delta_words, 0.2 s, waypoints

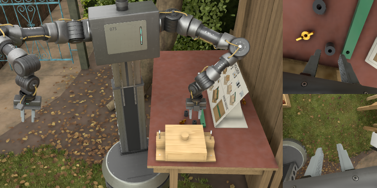R -569 835 975, -26 96 -5, -95 -27 -19, 31. L 255 1099 1243, 0 100 0, 100 0 -6, 39. Base. Camera 1968, -3 59 80, 100 5 0

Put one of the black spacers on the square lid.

R down 1 away 1 tipaway 0 L down 30 tipaway 0 B500500500
